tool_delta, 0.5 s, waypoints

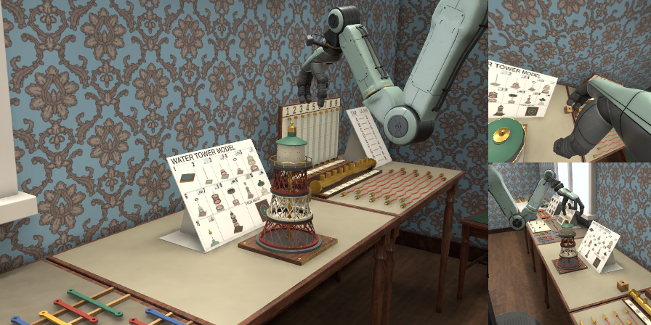R 210 154 1564, -1 100 1, -33 -1 94, 80, tips 20 6 148, 31 106 150, 8 106 150, -14 48 80. Base. Camera 1348, 0 22 98, 100 -1 0

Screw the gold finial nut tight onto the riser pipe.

done
